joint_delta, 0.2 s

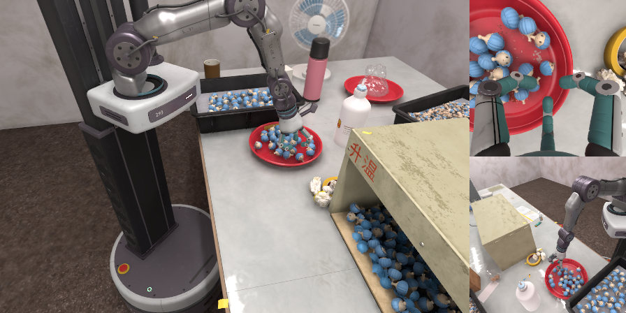R joints -38 65 98 -2 100, 422 282 69, 27 21 -94, 47 -88 -6, 32, tips 0 -22 110, 20 12 111, -19 11 111. Torso joints 691. Camera 685 -454 646, -44 63 -64, 83 56 -1

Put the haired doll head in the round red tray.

R500425632373500522t500489504i509505505m489506504
